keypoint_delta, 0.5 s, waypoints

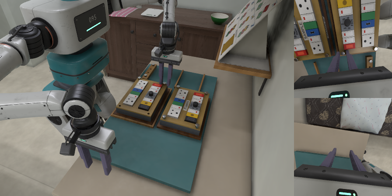R -149 558 349, 0 100 0, -93 0 37, 56. L 85 581 815, 0 100 1, -93 0 36, 26. Base. Camera 658, 0 64 77, 100 0 0

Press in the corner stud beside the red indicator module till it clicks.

R500500500 L492485504500500499500499499 B500500500
